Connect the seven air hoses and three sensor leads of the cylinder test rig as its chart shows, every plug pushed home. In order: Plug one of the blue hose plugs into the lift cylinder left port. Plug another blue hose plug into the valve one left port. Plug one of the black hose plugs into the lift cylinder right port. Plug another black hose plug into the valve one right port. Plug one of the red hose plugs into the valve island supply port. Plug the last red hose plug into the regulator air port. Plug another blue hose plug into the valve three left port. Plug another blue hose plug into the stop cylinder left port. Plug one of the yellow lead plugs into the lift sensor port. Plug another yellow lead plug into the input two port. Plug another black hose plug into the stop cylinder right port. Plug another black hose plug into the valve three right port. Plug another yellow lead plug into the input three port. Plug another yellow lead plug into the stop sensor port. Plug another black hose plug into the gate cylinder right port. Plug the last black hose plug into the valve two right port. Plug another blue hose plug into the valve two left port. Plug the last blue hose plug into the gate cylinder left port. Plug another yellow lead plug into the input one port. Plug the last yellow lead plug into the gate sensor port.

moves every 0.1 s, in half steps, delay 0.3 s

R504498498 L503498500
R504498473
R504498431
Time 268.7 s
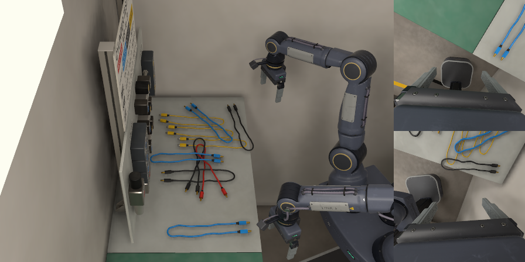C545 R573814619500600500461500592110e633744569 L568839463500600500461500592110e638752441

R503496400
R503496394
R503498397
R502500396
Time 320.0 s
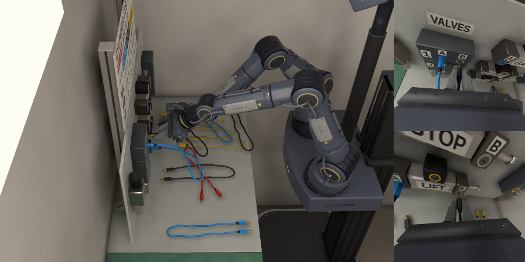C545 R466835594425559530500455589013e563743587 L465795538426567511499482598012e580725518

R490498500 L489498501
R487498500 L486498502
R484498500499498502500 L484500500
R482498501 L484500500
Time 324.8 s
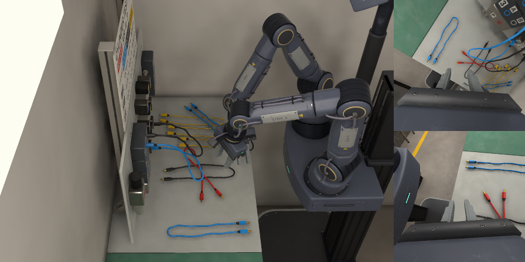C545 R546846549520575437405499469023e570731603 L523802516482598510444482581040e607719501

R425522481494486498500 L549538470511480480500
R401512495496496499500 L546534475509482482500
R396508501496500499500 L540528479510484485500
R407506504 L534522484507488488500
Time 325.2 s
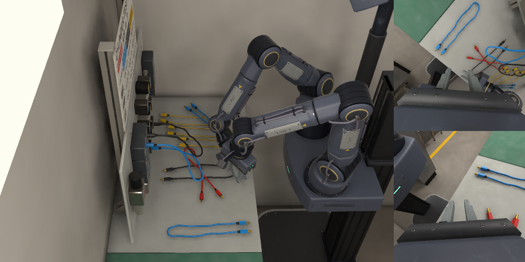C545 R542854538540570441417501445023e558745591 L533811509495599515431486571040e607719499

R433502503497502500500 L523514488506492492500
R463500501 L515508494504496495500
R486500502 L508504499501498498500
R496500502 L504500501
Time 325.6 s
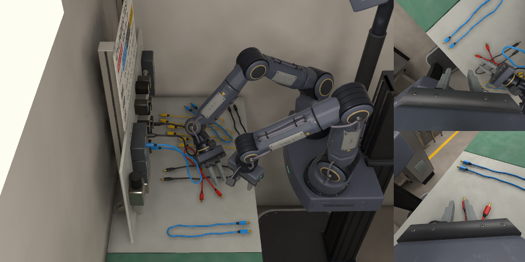C545 R522856538541569440417500444023e549757590 L540817504504598521423489563040e606720498

hold
R502498501
hold
hold
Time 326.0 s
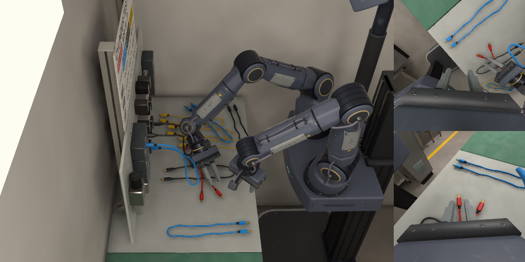C545 R519857538541569439417500444023e547760590 L542818504504597523422489562040e606720497

hold
R506508499498500499500
R509518495498498499500
R514532488498498499500
R517540483
R516538487
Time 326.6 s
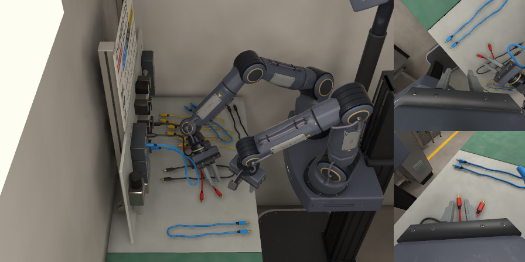C545 R519858538541568439417500444023e547760590 L542818504504597523422489562040e606720497

R510526490
R505512497
hold
hold
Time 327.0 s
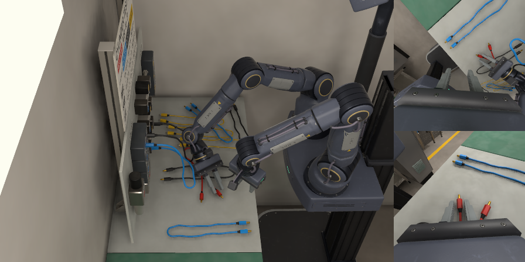C545 R522865534542567439417500444023e545765588 L541818504504597523422489562040e606720497

R503498503500500500477
hold
R502498501
hold
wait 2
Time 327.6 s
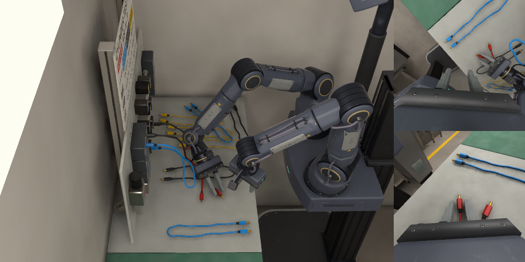C545 R522866534542568439417500444017e545766587 L542818504504597523422489562040e606720497

hold
hold
R503486503 L502500504501498498500
R506472502 L501502508501496498500
R524458502 L500504513503494497500
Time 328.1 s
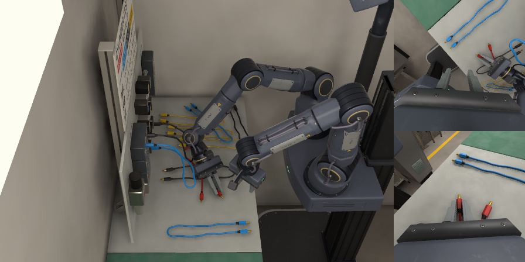C545 R522866534542568439417500444013e545766587 L541818504504597523422489562040e606720497

R550456502501500498500 L499506517504494495500
R581464501504498495500 L498508522508492493500
R600474501504498495500 L497510526509488492500
R588468502505504497500 L498514532512486492500e467502522
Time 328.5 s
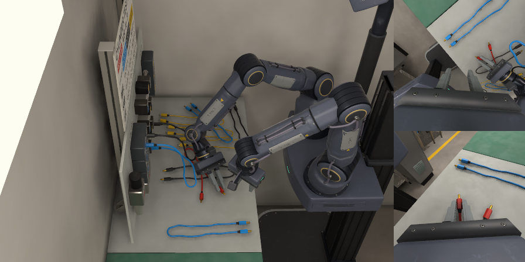C545 R525860534541568439417500444013e547762588 L541818505506597524420490559040e605720498

R552454509507514498500 L497514536512484492500
R503430515510524500500 L494516539513484493500
R462410521510532503500 L494516539513484493500
R440398524510538503500 L496516537513484493500
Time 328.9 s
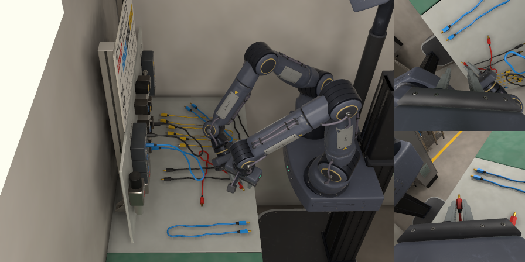C545 R543854534542569441416504446013e556750588 L540821511509594532415491551040e599720501

R434396524507540503500 L496516537513484493500
R432394524506542505500 L496516537513484493500
R435398527506542505500 L496516537512484494500
R436400528502542507500 L496514537514486496500
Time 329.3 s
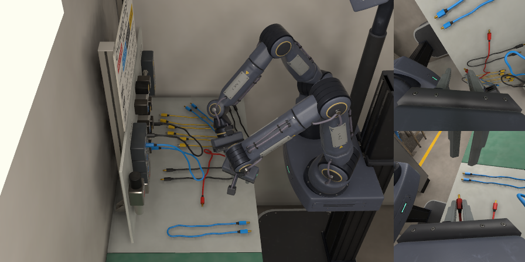C545 R535835538526574437405506468013e568736594 L539825519510590542409492540040e593721504

R436400528499542507500 L494514536514486496500
R432408530498542509500 L494516536512484494500
R424414534498542512500 L494516539512484494500
R420424536500540513500 L496516537514484496500
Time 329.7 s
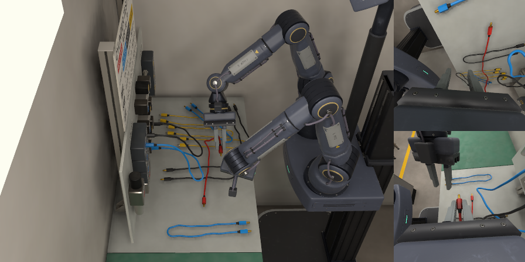C545 R520814544503576435400502498013e580726600 L537828526509585552405492529040e588723506

R413424538500542513500 L494516536513484497500
R412424537500542513500 L496514533513486497500
R413424538500542513500 L496512530511488499500
R417422536500540513500 L497510523508490499500
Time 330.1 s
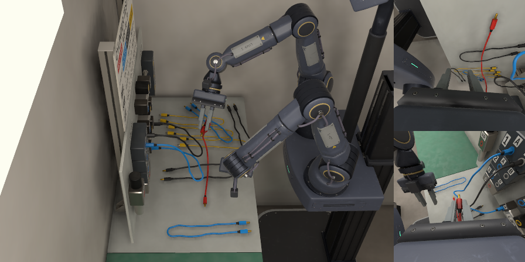C545 R504796551477575438404495528013e587722604 L536832534506580560402494517040e583725507

R425420532500538513500 L499510520506492499500
R448422523498534512500 L500508513506494499500
R472422516497528510500 L501504508
R491422508495522509500 L501502506
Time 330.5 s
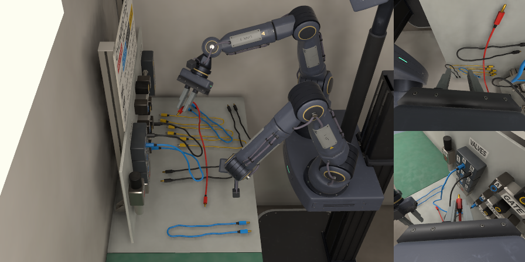C545 R486781559454572448417487555013e589723600 L534835540502575566400495508040e579727507

R502422504497520507500
R505424504499520504500e523498485 L502502501
R506430502500518503500
R503456503
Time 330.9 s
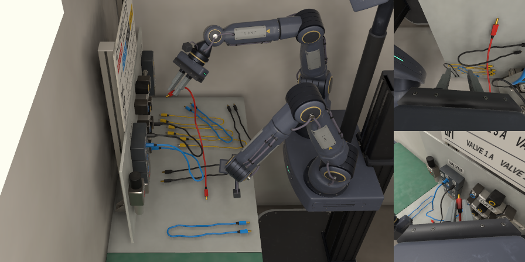C545 R480764561440567456431484570013e592723596 L534836541501574567400495506040e577728507

R502482501
hold
R503500500499500502500
R504498501
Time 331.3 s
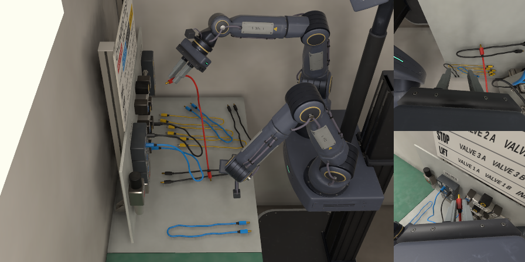C545 R480753562435566463438482577013e596722593 L534837541501574567400495506040e577728507

hold
hold
hold
R503470503500512497500 L502500501
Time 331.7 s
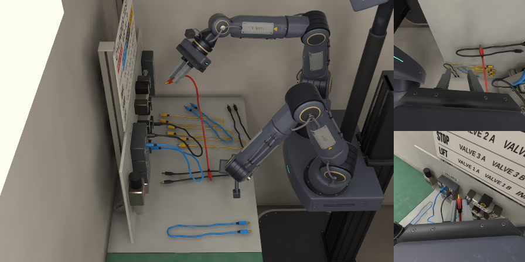C545 R480753561434565462439482577013e596722593 L534837541501574567400495506040e577728507

R502440504498524493500e490522451 L503502503
R505432504498530490500e484528441
R509446505498528490500e480526455 L503502500
R518466512496516492500e493510484
R525484520495506493500 L502502501
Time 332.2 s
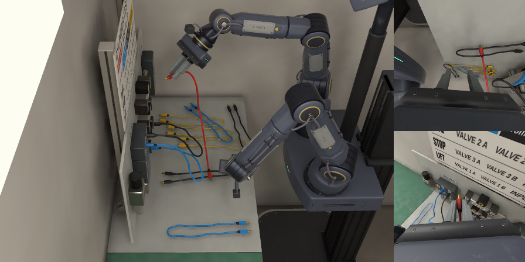C545 R480747562433567468445484582013e596724588 L534837541501574567400495506040e577728507

R531496525493496497500
R534502525493492497500
R534504525491492495500 L502502501
R534504525491494495500
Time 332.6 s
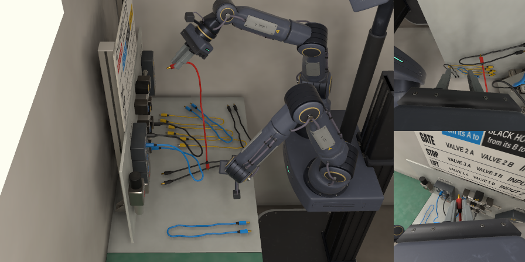C545 R483739564434570475455490589013e595727583 L534837541501574567400495506040e576728507

R534504525492498494500 L502502501
R534504525494502495500 L502500504502498501500
R534504525497506495500e527494504 L502504507
R532504524497508495500e524500489 L500506510
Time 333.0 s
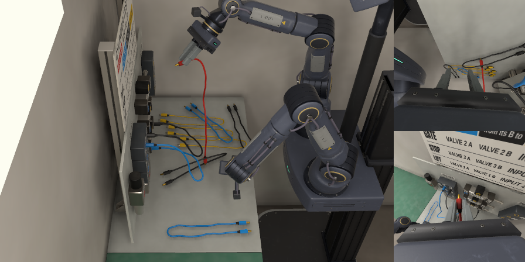C545 R490740569437570467451497587013e601723590 L534838541501574567400495506040e576729507

R532508524499510494500 L497510516
R531512522499510494500 L497512523500500503500
R528522520498508496500 L495516532502498504500
R523534519498504496500 L493518538
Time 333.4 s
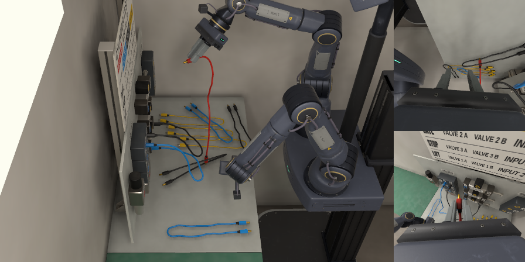C545 R496741574438571466453502588013e608721591 L534839542500573568400495505040e575729507

R520544516498500496500 L492520542502496501500e475516521
R517548514498500493500 L491520544503498503500e474516523
R515544510496502492500 L492520542503498503500
R511530506498502493500 L492516535502498501500
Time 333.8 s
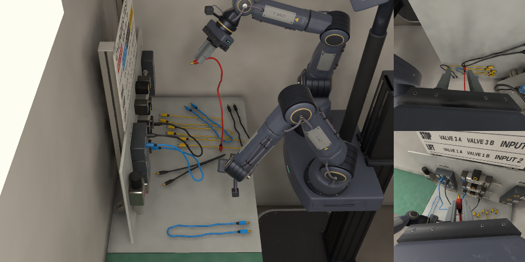C545 R502746578439573469458504591013e614721590 L533843548498573568400493505040e571731509

R506516505 L493512528502498501500
R503506503 L495508522502498501500
L499506514
L500502510
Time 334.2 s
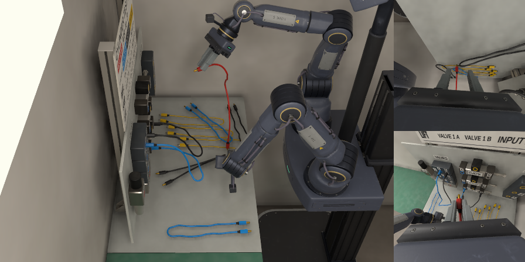C545 R504755580442575468459508591013e615721591 L530847557496572570400492503040e566734513

hold
hold
L502500501
hold
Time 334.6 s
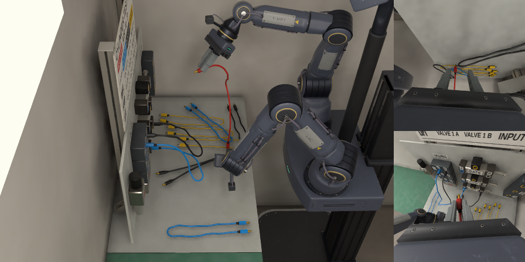C545 R504756580443575468459508591013e615721591 L529848560496571570400492502040e565735514

hold
hold
L504502514498500499500
L506506531
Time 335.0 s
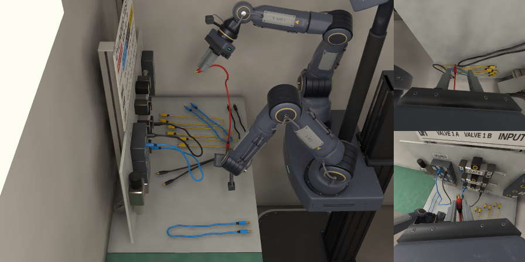C545 R504756580443575468459508591013e615721591 L529849560496571570400492502040e564736514

R503500503 L509514553495500496500
L509520569494498495500
L510522583492498494500
L512522581492500494500
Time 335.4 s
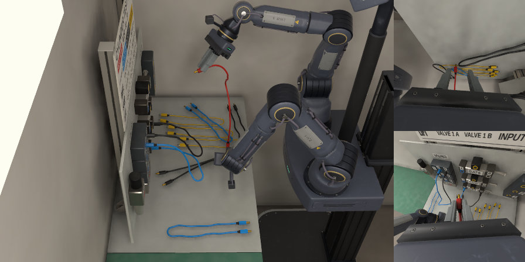C545 R504756580443575468459508591013e615721591 L530849563496572570400492502040e564736516

L510524577494500495500
R503498500 L509526566495500496500e489522555
L504530552e486524546
L503532538
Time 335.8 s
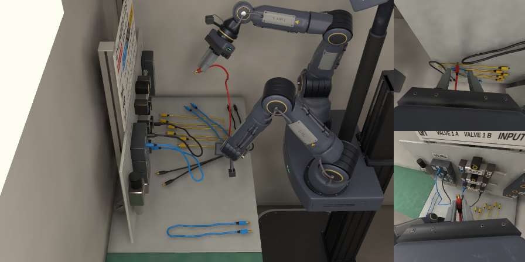C545 R504756580443575468459508591013e615721591 L531854579499575566400497502040e562739527

L503526525
L502516514
hold
hold
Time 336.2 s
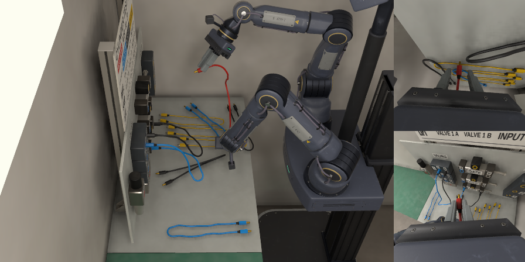C545 R504756580443575468459508591013e615721591 L532861591501577564400499502040e559744536

hold
L503500500500500500460
hold
hold
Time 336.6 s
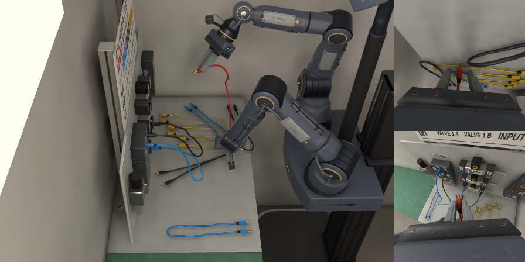C545 R504756580443575468459508591013e615721591 L532863593500577564400499502040e557746537

L500498500
hold
hold
hold
hold
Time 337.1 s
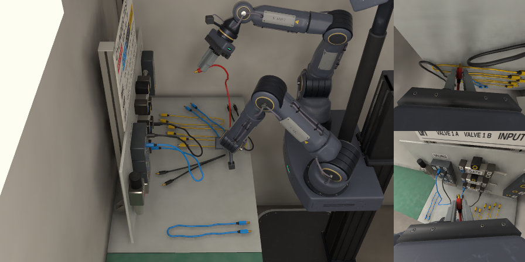C545 R504756580443575468459508591013e615721591 L532863593500577564400499502014e557746537

R507510498500500503500 L498494483493504502500
R513524493 L492486462489510504500
R523544488502500507500 L486474432484518507500
R527562483505502509500 L481468405478524511500
R530576478507502511500e541508487 L479462383475528516500
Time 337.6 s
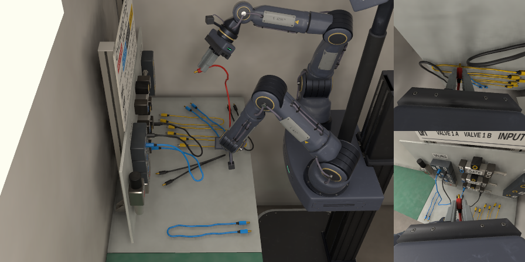C545 R504757580442575468459508591013e616721591 L532863592501578563400499503012e558745537

R529582480507500508500e534502502 L481462374472530519500
R528584487507500508500e524498514 L482462370474532520500
R525578492504498508500 L479464373474532520500
R516566490501496511500 L473464373472532521500
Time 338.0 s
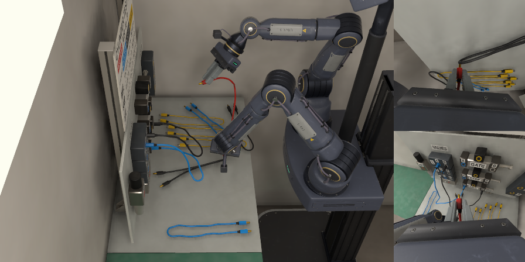C545 R509769577438572470460503591013e624722589 L528857574503586551402492519012e564738535

R505548484497496513500 L470464381474530523500e528478481
R494528469496498515500 L463462383473530524500
R488510452496498515500 L458460386472530526500
R483498438494498513500 L451458391473530527500
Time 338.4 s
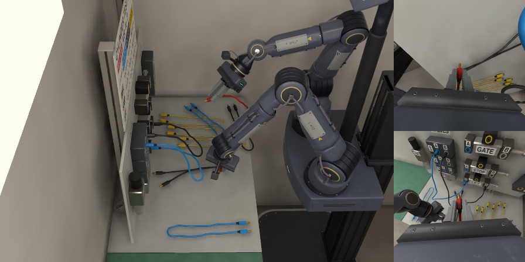C545 R513785574433569471458498591013e627721593 L523849547499594534411484543012e571731529

R480498435492498509500 L448458399473530527500
R472512452492498504500e446492513 L442456407472530529500
R466528472492502501500 L434454416473530530500
R458544495491506495500 L423448423473530530500
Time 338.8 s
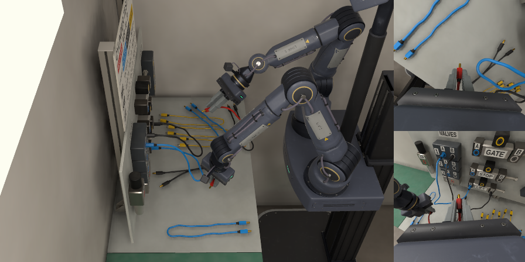C545 R510789565427561468457496590013e623720595 L514841523487598517426479564012e576728524

R454556506492510491500 L420446430473528530500
R449562505490512490500 L417444434472526531500
R447566499489514488500 L416442435474528533500
R446572485487518487500e394532504 L421442439476528532500
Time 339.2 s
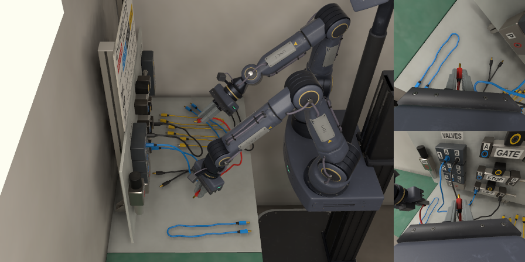C545 R503795557426559466459501591013e609719598 L500831505469595504447480582012e578727518

R447578467487520487500e402544472 L433446443478528531500
R446584446486522489500e406556450 L463456463479528529500
R443586431483524492500e414568431 L492468488482530529500
R443584418481526492500e427578413 L504480508483528527500
